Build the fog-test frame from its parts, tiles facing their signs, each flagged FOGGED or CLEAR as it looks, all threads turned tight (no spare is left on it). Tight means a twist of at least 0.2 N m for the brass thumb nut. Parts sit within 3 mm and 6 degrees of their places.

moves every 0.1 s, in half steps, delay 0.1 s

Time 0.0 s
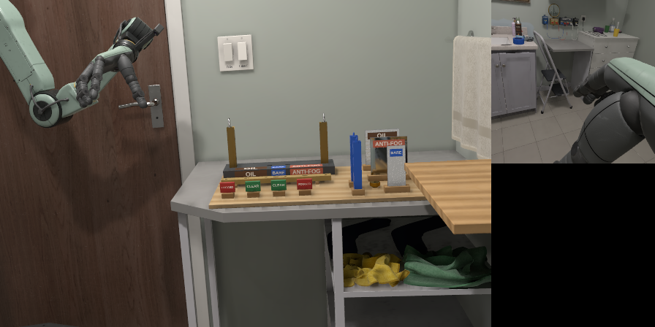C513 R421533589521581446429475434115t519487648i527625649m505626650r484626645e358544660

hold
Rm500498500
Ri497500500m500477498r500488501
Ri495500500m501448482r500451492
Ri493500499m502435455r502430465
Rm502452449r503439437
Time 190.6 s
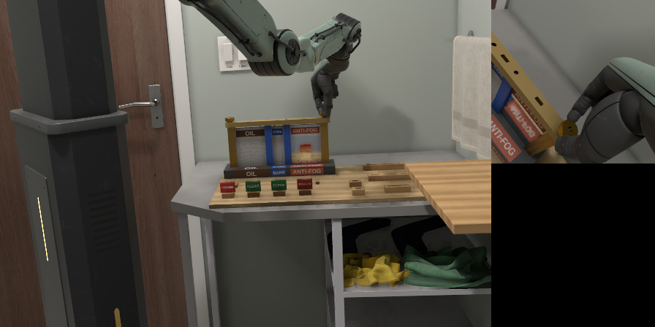C513 R553561671501600500476500597014t521533649i521578650m508554584r487550575e514513574

Rt484504500i514496500
Rt482509500i516492500
Rt489510499i511491499
Rt499511499i502490498
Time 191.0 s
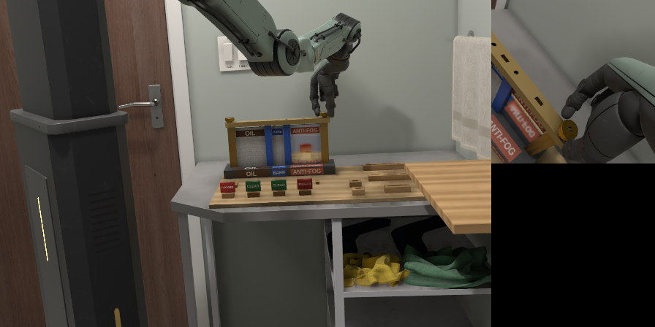C513 R553561671501600500476500597012t506534649i534576650m508554584r487550575e514513574

Rt508513499i494488497
Rt511513498i492487496
R500500500t512508500i494491498
Rt512508499i495491497
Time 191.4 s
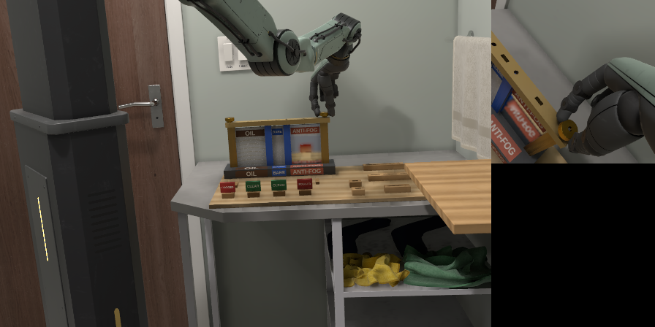C513 R554560671501600500476500597000t505543649i535568650m508554584r487550575e514513574

Rt513508498i494491496
Rt513508498i493491496
Rt515509497i493491496
Rt515511497i493490496
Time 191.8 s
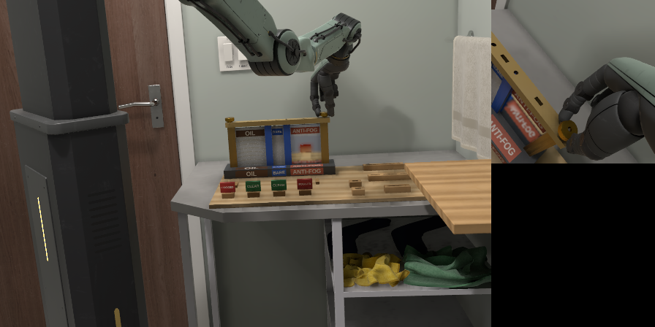C513 R553560671501600500476500597003t507540649i532570650m508554584r487550575e514513574

Rt515512496i494490496
Ri495488496
Rt511515495
Rt504499499i497502499
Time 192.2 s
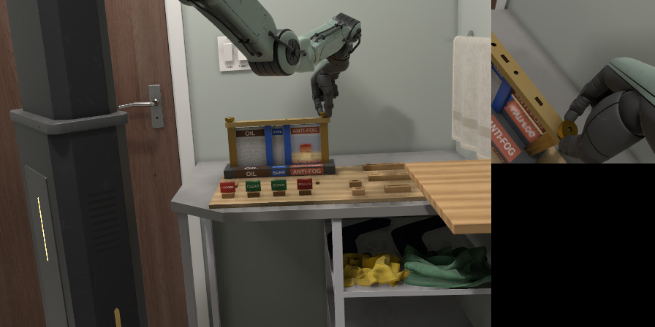C513 R554561671501600500476500597010t517535649i523574650m508554584r487550575e514513574

Rt502496499i498505499
hold
Rt494497500i505503500
Rt487501500i512499500
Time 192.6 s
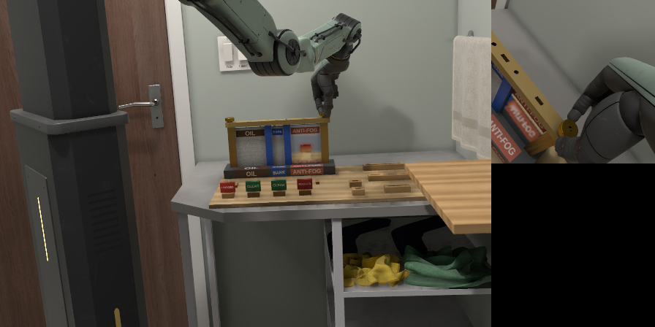C513 R554561671501600500476500597015t521532648i520579650m508554584r487550575e514513574

Rt482507500i517494500
Rt485509500i514491500
Rt494510500i505490500
Rt505512500i497488498
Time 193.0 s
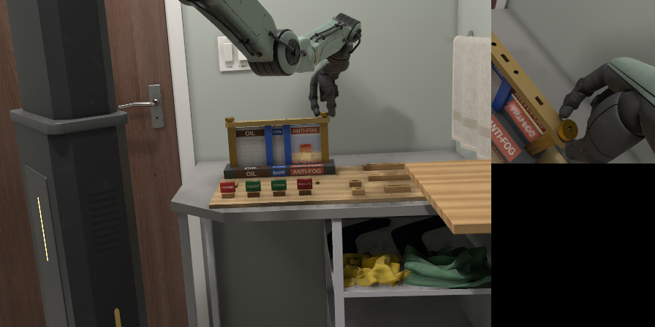C513 R554561671501600500476500597009t504537648i537574650m508554584r487550575e514513574

Rt511514499i492486496
Rt513508500i494490497
Rt512508499i494491497
Rt512508498i494491496
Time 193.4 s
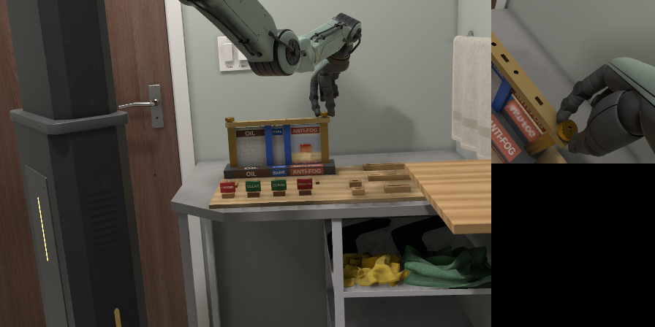C513 R554561671501600500476500597000t505542649i536568650m508554584r487550575e514513574

Rt513508498i493491496
Rt514509497i493491495
Rt515510497i493491496
Rt514512496i493490495
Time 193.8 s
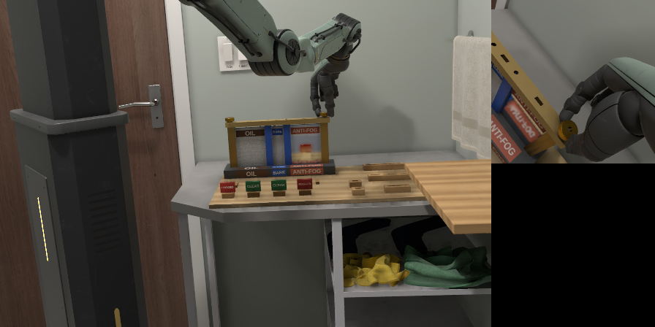C513 R553561671501600500476500597005t509539649i531571650m508554584r487550575e514513574

Rt514513496i494488496
hold
Rt504500499i497501500
Rt501497500i499503500
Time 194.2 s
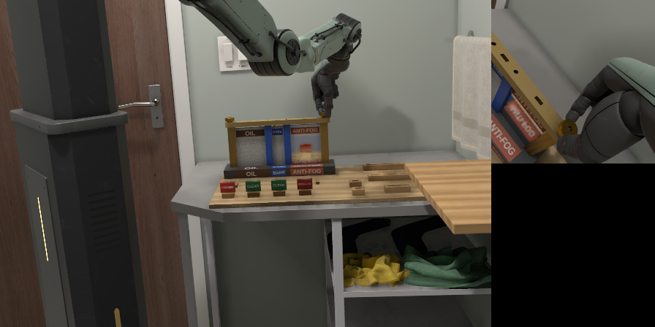C513 R554561671501600500476500597010t522536649i521575650m508554584r487550575e514513574

Rt500495500i499505500
R498500499t496497500i502503500
Rt489500500i509501500
Rt483505500i515495500
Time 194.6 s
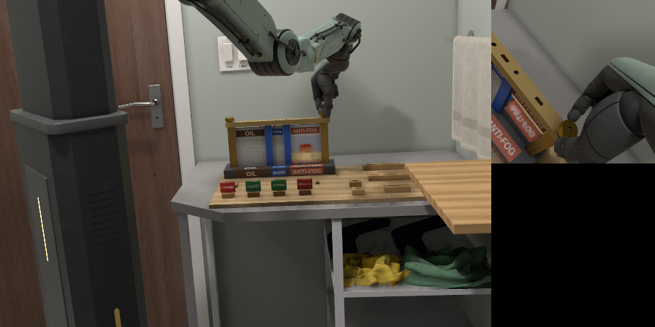C513 R553561671501600500476500597016t521532649i521579650m508554584r487550575e514513574

Rt483509500i516492500
Rt491510499i509491499
Rt501511499i500490498
Rt509513499i493487497
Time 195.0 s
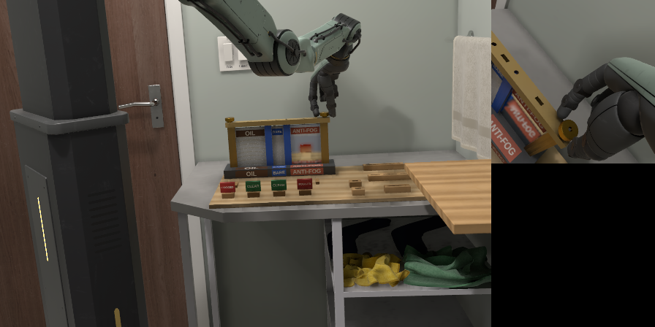C513 R553561671501600500476500597005t502539649i539572650m508554584r487550575e514513574

Rt511512498i493487496
Rt512507500i495492498
Rt512507499i495492497
Rt513507498i494493496
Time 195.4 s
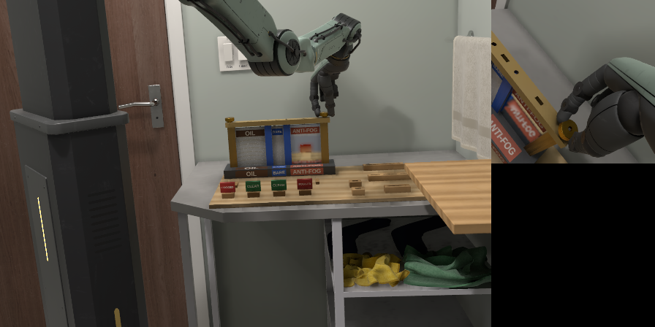C513 R554561671501600500476500597000t505543649i535567650m508554584r487550575e514513574

Rt513508498i493492496
Rt514509497i493492496
Rt514511496i493491496
Rt513512496i494489496
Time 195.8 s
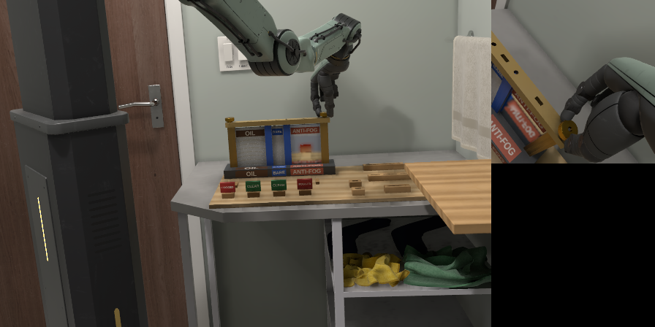C513 R554561671501600500476500597006t510538649i530572650m508554584r487550575e514513574

Rt512514496i496488496
hold
Rt504498500i498503500
Rt503495500i499506500
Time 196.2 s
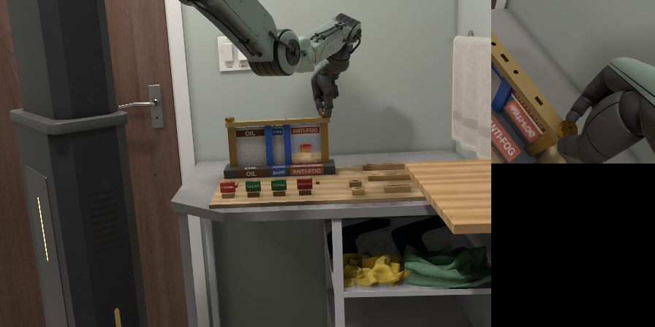C513 R554561671501600500476500597010t519536649i522574650m508554584r487550575e514513574

Rt500495500
Rt493498500i506502500
Rt485503500i513497500
Rt482508500i516493500
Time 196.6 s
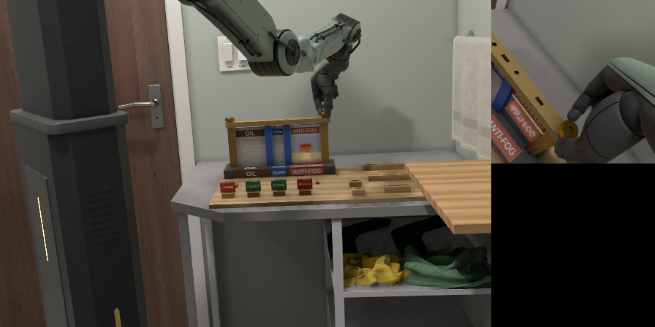C513 R553561671501600500476500597017t519531649i522580650m508554584r487550575e514513574

Rt487510499i512491499
Rt497511499i504490499
Rt507512499i496488498
Rt511513499i492487497
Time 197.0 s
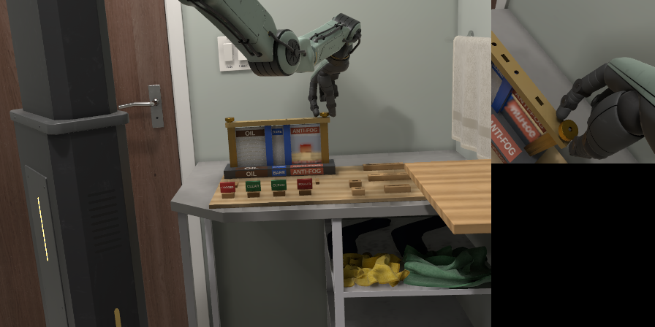C513 R553561671501600500476500597002t502541649i538570650m508554584r487550575e514513574

Rt512508499i494491497
Rt512508499
Rt513507498i495492496
Rt513508498i493492496
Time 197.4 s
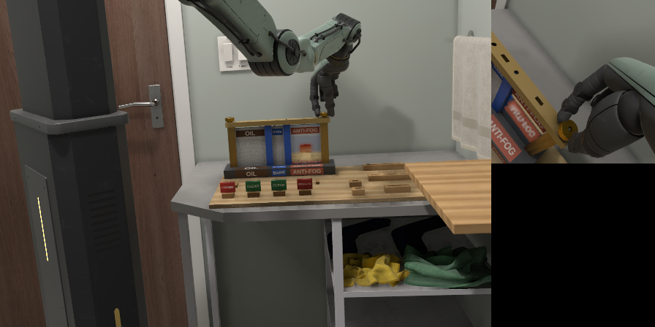C513 R553561671501600500476500597000t505542649i535568650m508554584r487550575e514513574

Rt514509497i492492495
Rt515510497i493491496
Rt515512496i494489496
Rt513513496i495488496
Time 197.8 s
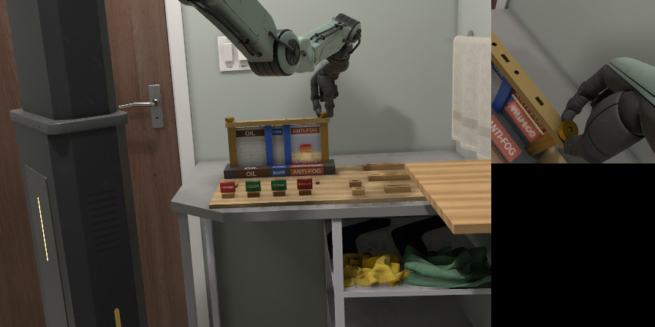C513 R553561671501600500476500597007t511537649i528573650m508554584r487550575e514513574

Rt511515496
Rt504500500i497502500
Rt502497500i499504500
Rt500496500i499505500
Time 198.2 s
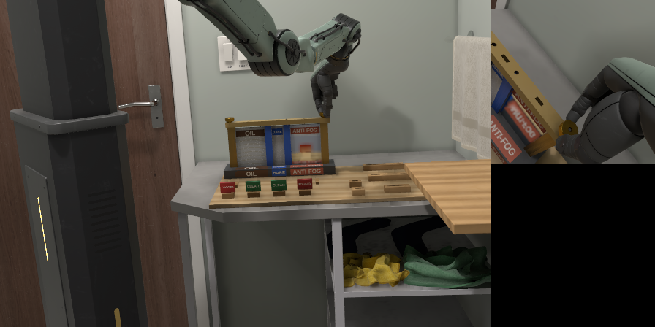C513 R553561671501600500476500597011t521535649i521575650m508554584r487550575e514513574

Rt495497499i503503499
Rt488501500i510499500
Rt483506500i516494500
Rt484509500i515491500
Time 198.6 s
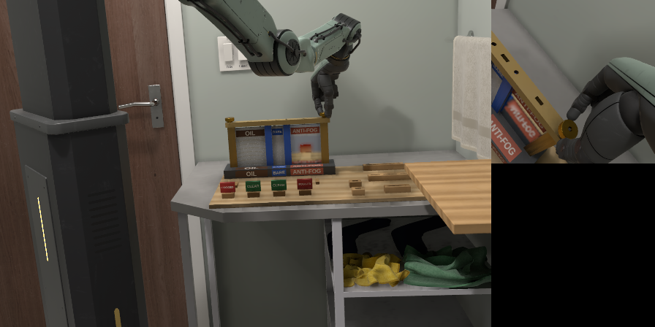C513 R554561671501600500476500597016t516531649i525579650m508554584r487550575e514513574

Rt492510499i507491499
Rt503512499i499489498
Rt510513499i493487497
Rt513509500
